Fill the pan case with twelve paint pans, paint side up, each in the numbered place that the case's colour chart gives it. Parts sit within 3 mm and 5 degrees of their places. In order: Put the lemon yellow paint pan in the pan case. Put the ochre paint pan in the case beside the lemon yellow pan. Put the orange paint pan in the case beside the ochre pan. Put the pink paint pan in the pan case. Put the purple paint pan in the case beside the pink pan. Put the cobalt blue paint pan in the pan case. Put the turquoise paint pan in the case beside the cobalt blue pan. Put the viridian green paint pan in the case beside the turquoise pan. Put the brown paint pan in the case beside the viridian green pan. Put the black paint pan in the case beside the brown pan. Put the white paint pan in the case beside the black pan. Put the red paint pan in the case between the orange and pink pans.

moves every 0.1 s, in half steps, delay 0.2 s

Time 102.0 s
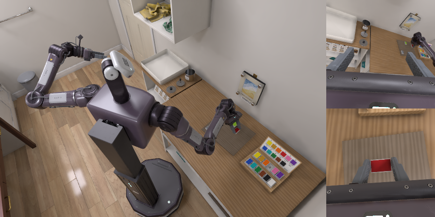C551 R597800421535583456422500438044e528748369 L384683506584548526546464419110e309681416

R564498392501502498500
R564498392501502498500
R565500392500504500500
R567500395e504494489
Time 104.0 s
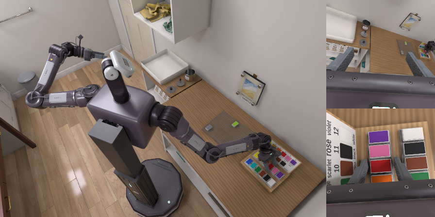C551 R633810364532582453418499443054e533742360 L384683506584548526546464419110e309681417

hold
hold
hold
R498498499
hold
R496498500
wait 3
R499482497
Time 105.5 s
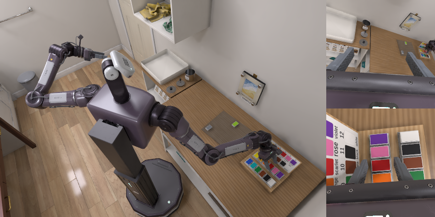C551 R631803365533582454418500443054e530743356 L384683506584548526546464419110e309681417

R440438526
R438426527499500502500
R440422526
R444430523
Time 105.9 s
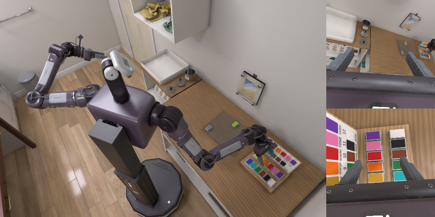C551 R620790370533582454418501442080e523745350 L384683506584548526546464419110e309681417

R457448518
R474466511
R488484504
hold
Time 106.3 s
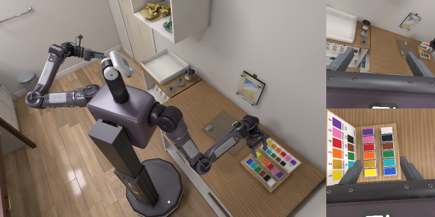C551 R610776375533582454418500442080e520746347 L384683506584548526546464419110e309681417

hold
hold
hold
hold
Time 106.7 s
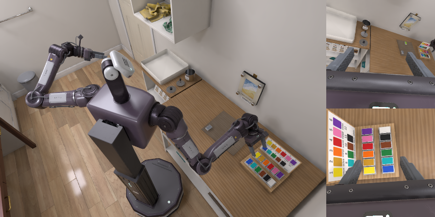C551 R609775375532582454418500443080e520746347 L384683506584548526546464419110e309681417

hold
hold
hold
hold
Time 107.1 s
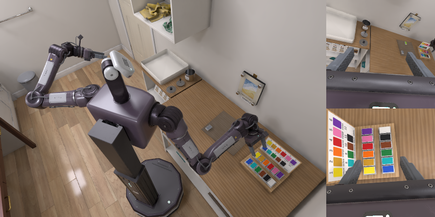C551 R609775375532582453418500443080e520746348 L384683506584548526546464419110e309681417

hold
hold
hold
hold
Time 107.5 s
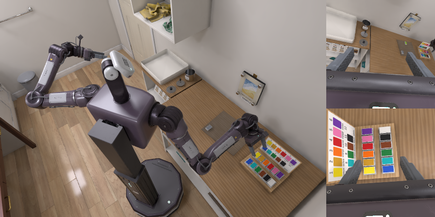C551 R609775375532582453418500443080e520746348 L384683506584548526546464419110e309681417

done
